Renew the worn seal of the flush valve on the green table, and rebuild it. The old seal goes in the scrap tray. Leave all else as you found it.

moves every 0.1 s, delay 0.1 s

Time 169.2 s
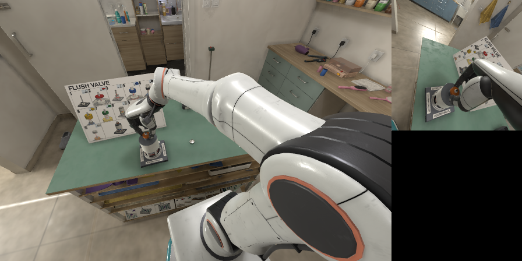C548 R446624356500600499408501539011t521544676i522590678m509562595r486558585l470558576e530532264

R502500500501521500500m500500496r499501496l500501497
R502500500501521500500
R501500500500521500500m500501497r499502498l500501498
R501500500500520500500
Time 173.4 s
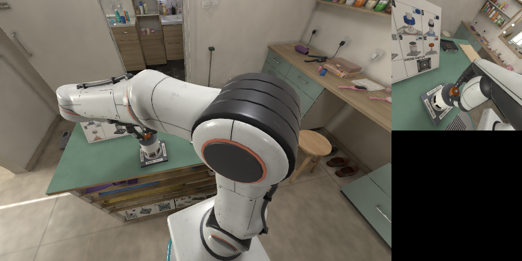C548 R446624356500600501571499571011t520544676i522590678m510564589r486561579l469559572e514532279

hold
Rt505531489i505471489
R502499499499503500500t505536487i506466487
R501499499499507500500t505537486i506465486
R501499500500511500500t505537486
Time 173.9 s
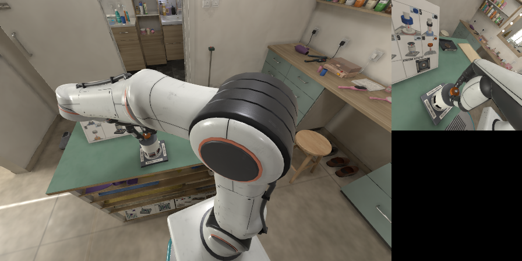C548 R446624356500600501573499568011t520544676i522590678m510564589r486561579l469559572e513532280

R501499499500514500500
R501499499500516500500
R501499500499516500500
R501499500499516500500
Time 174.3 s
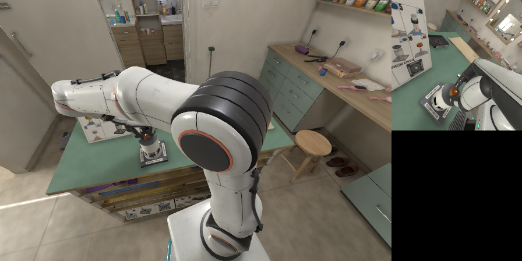C548 R445624356500600501587499549011t519544676i522590678m510564589r486561579l469559572e506534284

R501499499500515500500
R501499499500509500500t508537486
hold
hold
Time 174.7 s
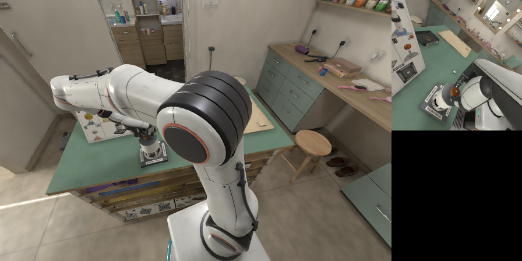C548 R445624356500600501593499536011t517545676i522590678m510564589r486561579l469559572e503535286

Rt508528491i505473491
R502498499t502510498i501491498
Rt499500500i499500500
R501497499t499499500i498501500
R501493499t499499500i499502500
R501487499t500498499i500502499
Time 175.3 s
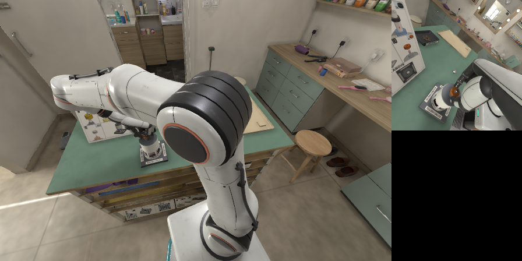C548 R446624356500600501593499536014t517542677i521592678m510564589r486561579l469559572e503535286

R502479500t501493499i500504499m500499502r500499502l500499502
R502475500499499500500t502488500i500511500m500501505
R505479502498493502500t503490500i500508500m499499507r500497508l500499506
R509486503496486503500m499500508r500498505l502496506
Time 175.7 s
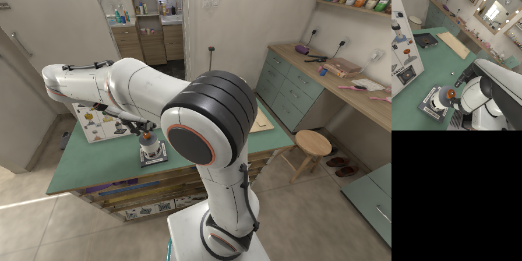C548 R446616356500600501593500537023t518536676i521597678m510564591r486560581l469559573e504534285

R514494505495483503500t502499500m499500508r500498509l501498508
R516500506495483503500m500500505r500499507
R516504506495483503500m500500503r500499506l500501504
R516505506495483502500m500500503l501500502
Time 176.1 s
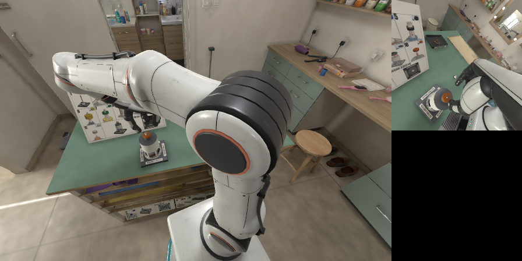C548 R450613357496600493582507557031t520531676i522602678m509564600r486557591l469556582e513532281

R515506506495483502500l501500502
R514507506496483502500m500500502l501499501
R514508506496483501500m500499502
R514508505496483500500
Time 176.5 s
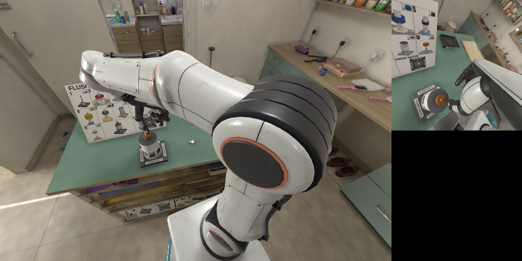C548 R456616360497598483564515576030t521531676i522603678m509563603r486557593l470556584e520531277

R514508505496482500500m500499502
R513508505497482500500
R513509505497483500500
R512509505498483500500
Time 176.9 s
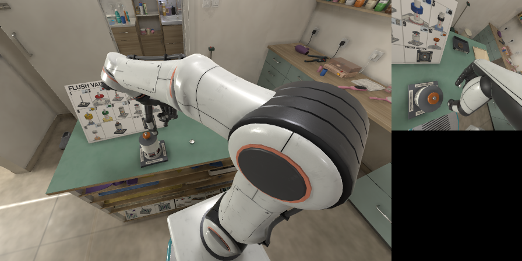C548 R462620362503597476541521589030t521531676i522602678m509562605r486557593l470555584e524531274

R512509505498483500500
R512509504498482500500
R512509504499482499500
R512509504500482499500
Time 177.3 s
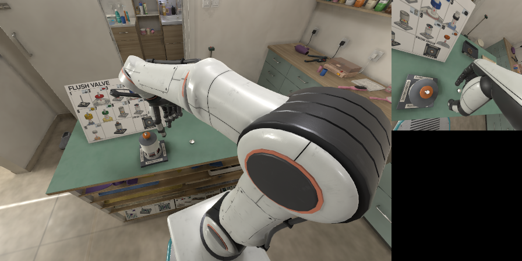C548 R467624364510596472516526595029t521531676i522602678m509562605r486557593l470555584e526531271

R512510504500483500500
R513510503500483500500
R512509503501482501500
R512509503501482501500
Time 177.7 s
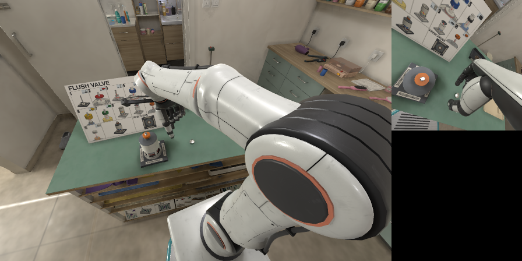C548 R473629365519595475489527596029t521531676i522602678m509562605r486557593l470555584e528531269

R513509503502482501500
R513510503502482502500
R512510502502483502500
R513510503502483502500
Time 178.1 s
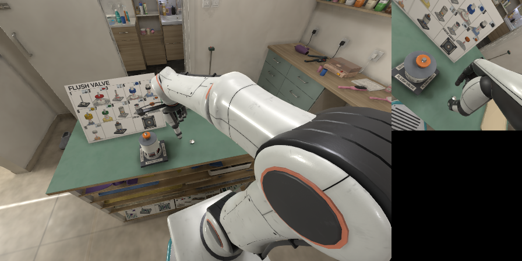C548 R478633367523596482462526589029t521531676i522602678m509562605r486557593l470555584e529532265

R513509503502483503500
R513510503502483504500
R513510503502483504500
R513510503501483504500
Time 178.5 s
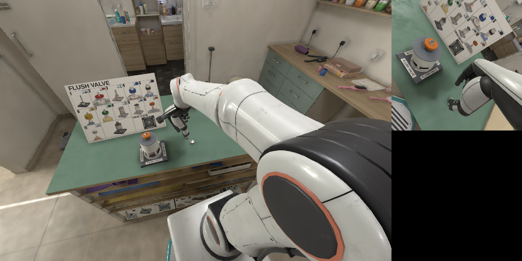C548 R483638369523597491439521576029t521531676i522602678m509562605r486557593l470555584e529532263

R514511502501482505500
R514511503501482505500
R514511503500483505500
R513511504500483506500
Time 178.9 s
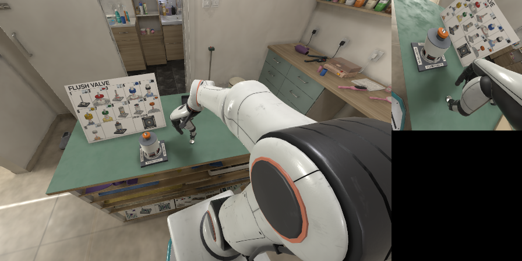C548 R489643371518598499419515557029t521531676i522602678m509562605r486557593l470555584e526532264

R513511504500483506500
R512512504499483506500
R510511503499482506500
R508509502498483505500
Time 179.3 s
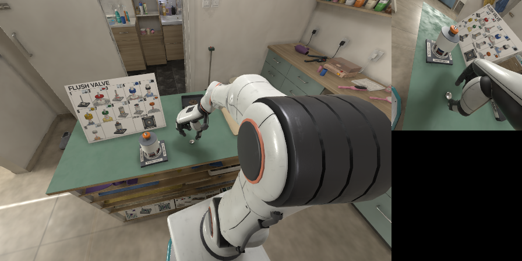C548 R493648372508600502406507534029t521531676i522602678m509562605r486557593l470555584e524531274

R506506501498483505500
R504505501497484505500
R502502500498490503500
hold
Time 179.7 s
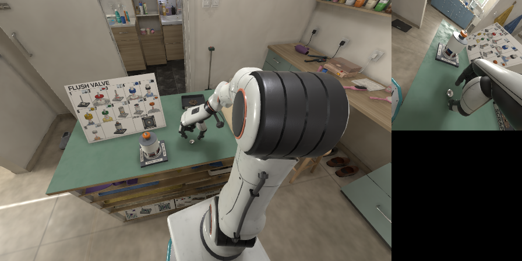C548 R495651373499600501400499509029t521531676i522602678m509562605r486557593l470555584e525532287

hold
hold
R500500500
hold
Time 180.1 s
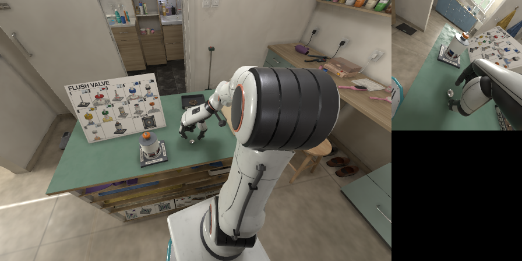C548 R495651373499600500400499506029t521531676i522602678m509562605r486557593l470555584e525532288

hold
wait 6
R499504499t501504500i500496500
R498508498
R499512498
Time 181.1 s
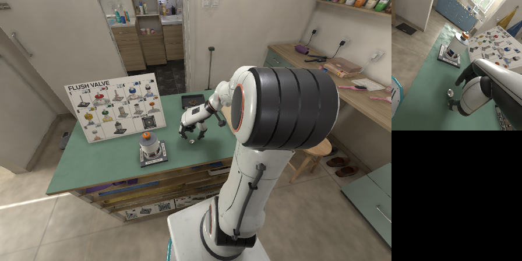C548 R495652373499600500400499506029t521532676i522602678m509562605r486557593l470555584e525532289

R500513499t500503500i499496500
R500511499t500502500i500497500
R500506499t501513497i502486497m500500497r500501497l500501498
Rt500499500i500499500m500500501r500500501l500500501
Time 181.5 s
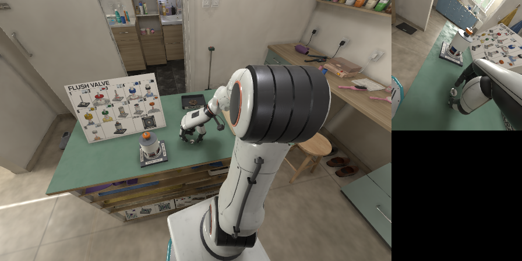C548 R495657372499600500400499506022t521536676i521598678m509562605r486557593l470555584e525533292

Rt501510498i501489498m500500498r500500498l500500499
Rt499494502i498506502m500500502r500500502l500500502
R500500500t500505499i500495499m500500499r500500499l500500499
Rt499494502i499507502m500500502r500500501l500500501
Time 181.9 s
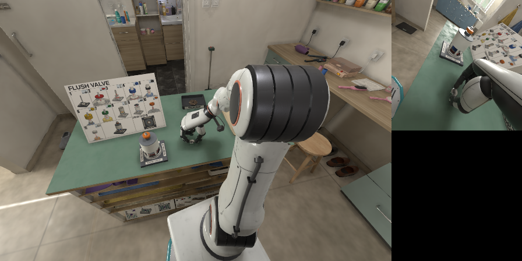C548 R495657372499600500400499506011t522543675i523589677m509562604r486557592l470556584e525533292

Rt500502501i500498501r500500501
R501500499
R501501499t500504501i500494500
Rt500505500i500493499
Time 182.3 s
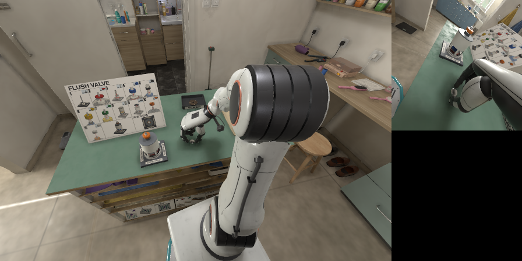C548 R495657373499600500400499506013t522542677i522592679m509561605r486557594l469556585e525533292

Rt500505500i500493500
Rt500503500i500497500
Rt500505499i500497499m500500499r500500499l501500499
Rt500509497i501493497m500500496r500500496l501501497
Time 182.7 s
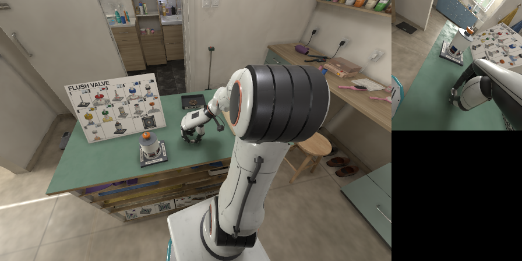C548 R495657373499600500400499506009t521543677i522587679m509562606r486557594l469556585e525533292

Rt501512496i502491496m500499495l501501496
Rm500500495r500500496l501501496
Ri501491497m500500495r500500496l501501496
Ri501491498m500500495r500500496
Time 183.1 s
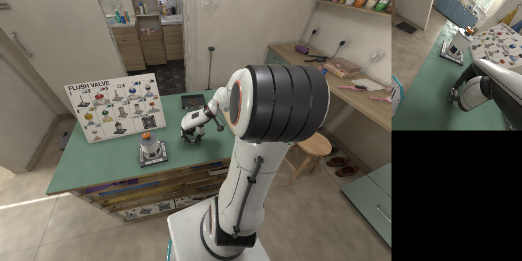C548 R495658373499600500400499506008t521544676i523586677m509561601r486557590l470557581e525533292

Rm500500496r500501496l500501497
Rm500500496r500501496l500501497
R500499500m500500496r499501496l500501497
R500495500
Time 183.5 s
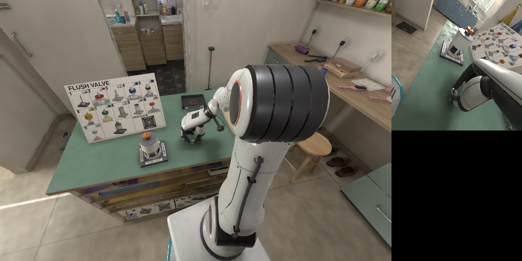C548 R495658373499600500400499506008t521545676i522586678m509562596r486558585l470558577e525533292

R500488499m500501496r499501497l500501497
R497479498
R491470496
R484465493t501511498m500501498r500502498l500500499
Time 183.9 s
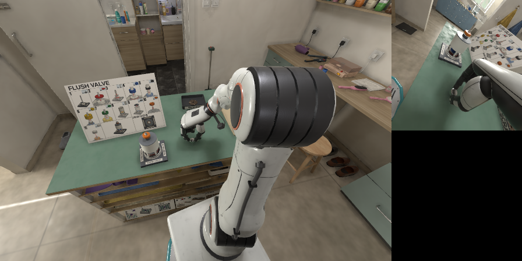C548 R494653372499600501400499506008t521545676i522586678m509563591r486558581l469559573e525532289

R475463490
R469463488
R465464487
R464466486
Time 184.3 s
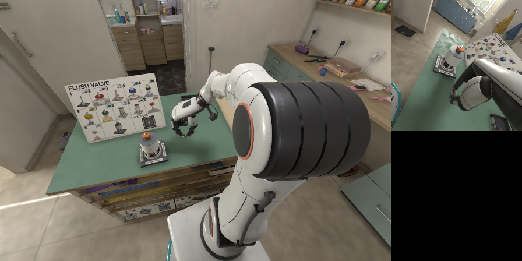C548 R484637369499600501400499506008t521545677i522587678m510564589r486560579l469559572e524531277

R464468486
R463468486
R462469486
R462471486
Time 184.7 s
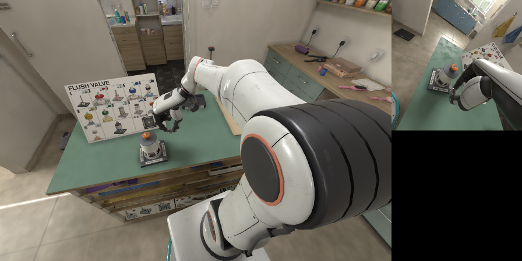C548 R468622363500600501400500506008t521545677i522587678m510564589r486560579l469559572e526531269

R461474486
R464482487
R472496489
R483507493
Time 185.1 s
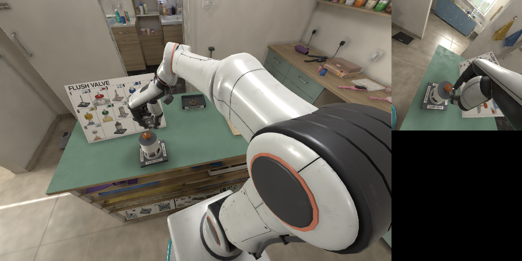C548 R451612357500600501400500506008t521545677i522587678m510564589r486560579l469559572e527531267

R493510497
R499508500
hold
hold
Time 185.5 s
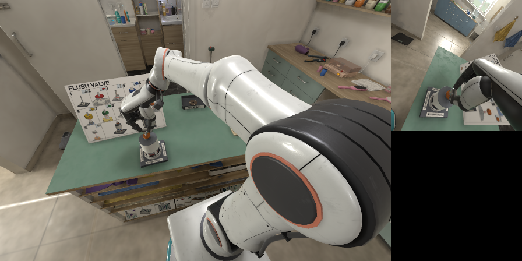C548 R446615355500600500400499506008t521545677i522587678m510564589r486560579l469559572e527531268

hold
R501500500
hold
hold
hold
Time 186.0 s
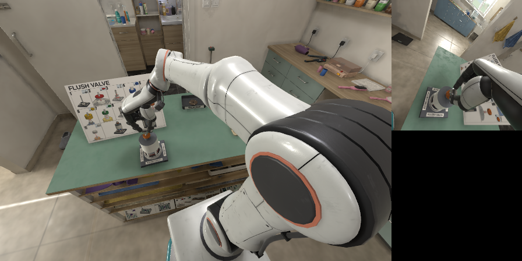C548 R446615355499600500400499506008t521545677i522587678m510564589r486560579l469559572e527531268

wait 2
R501500500
R499502500
R499504501
R500504500
R501503500
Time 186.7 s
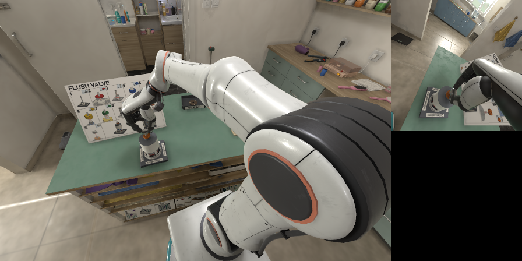C548 R446617355499600500400499506008t521545677i522587678m510564589r486560579l469559572e527531269

R500503500
R500504500
R501504500
R501503499
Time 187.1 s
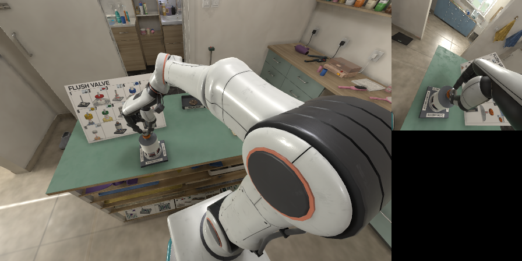C548 R445618356499600500400499506008t521545677i522586678m510564589r486560579l469559572e527531269

hold
hold
hold
R501503500
R501505500
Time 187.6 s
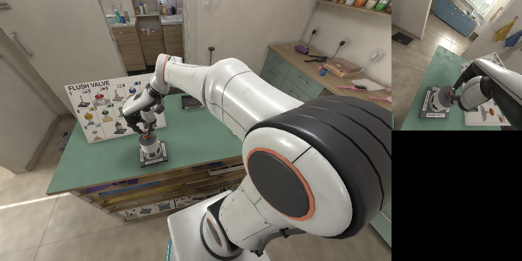C548 R445619356499600501400499506008t521545677i522587678m510564589r486560579l469559572e527531269

R501507499
R501508499
R501508499
Rt503511497r500501500
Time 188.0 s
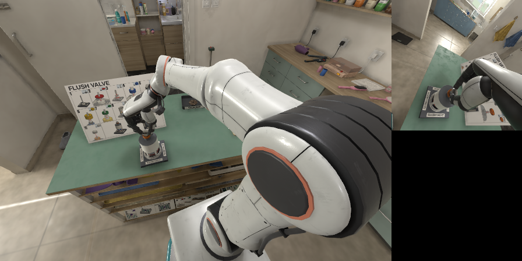C548 R445620356499600501400499506008t521545677i522586678m510564589r486560579l469559572e526531270

hold
R500500500
hold
hold
hold
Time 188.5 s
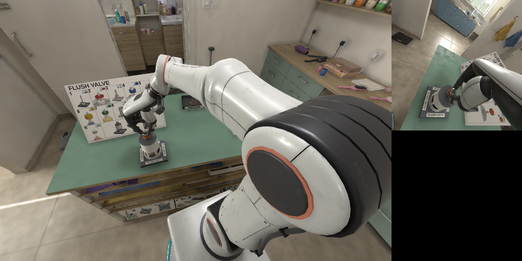C548 R445619356499600501400499506008t522545677i522586678m510564589r486561579l469559572e526531270

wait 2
R501499499
R501498499
R501497499
R500495499
hold
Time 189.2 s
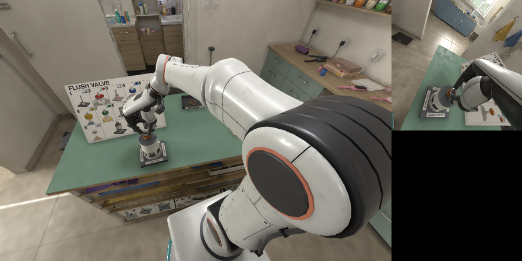C548 R446619355499600500400499506009t521545677i522587678m510564589r486561579l469559572e527531269

hold
hold
Rt502505499i500496499m500500502r499500501l501500501
Rt501502500i500499500r500500501
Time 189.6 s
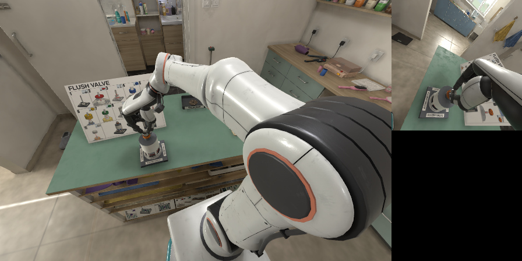C548 R445617355499600501400499506003t522549676i523582677m510564589r486561579l469559572e527531269

R501501500t500501500i499500500m500500501
Rt500499500i500501500m500500499r500500499l500500499
R501501500t500498500i500502500r500500499
R501500500t500497500i500503500
R501497500t500496500i500503500
R501493500t500493500i499507500m500499502r500499502l500499502
R501487500t500488500i499513500m500499507r500498506
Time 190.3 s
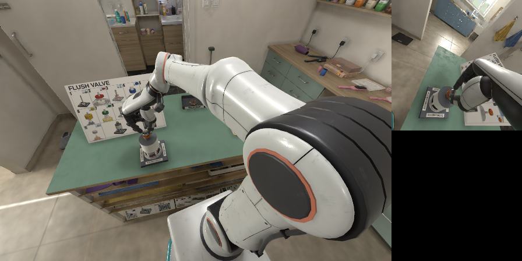C548 R445617355499600500400499506008t522545676i523586677m510563589r486561580l468559572e527531269

R501482500t499484501i499517501m499499506r500498505l501497507
R503476499t499486501i499515501m499499510r500498509l501499504
R507472499m499500509l501498508
R515470499i500504500m500500508r500499506l501499506
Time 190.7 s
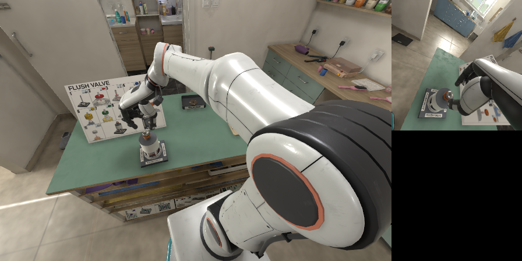C548 R446610355499600501400499506031t521529677i522603678m509562597r486558586l469557578e528531267

R521473499m500500503l501499505
R523479499m500500502r500500503
R521485499
R515492499l500500501
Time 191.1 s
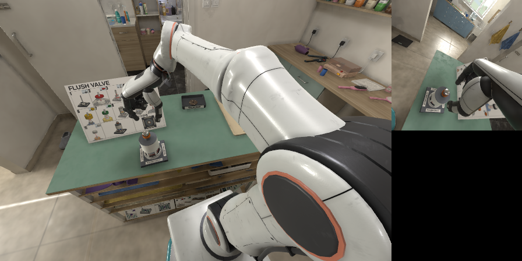C548 R453598355498600501400498506037t521526677i522607678m509562604r486557592l470555584e529532263

R509496499m500500501
R504498500
R502499500
R501500500
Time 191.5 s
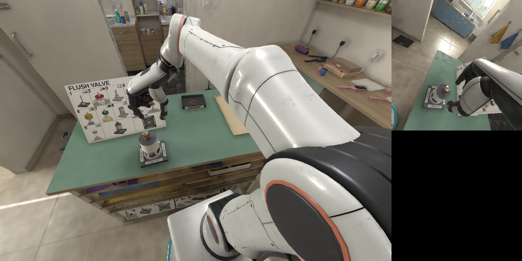C548 R458595355498600501400498506037t521526677i522607678m509562605r486557594l469555585e529532261

hold
hold
hold
hold
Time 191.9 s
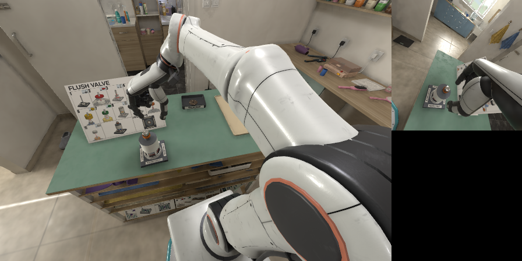C548 R458595355499600500400499506037t521526677i522607678m509562605r486557594l469555585e529532261

hold
hold
hold
hold
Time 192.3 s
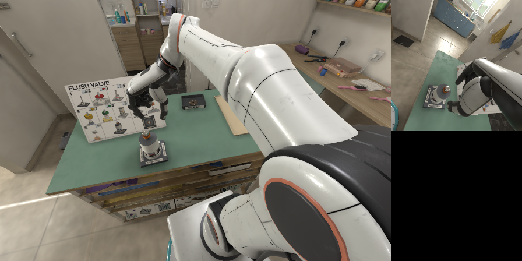C548 R458595355499600500400499506037t521526677i522607678m509562605r486557594l469555585e529532261

done
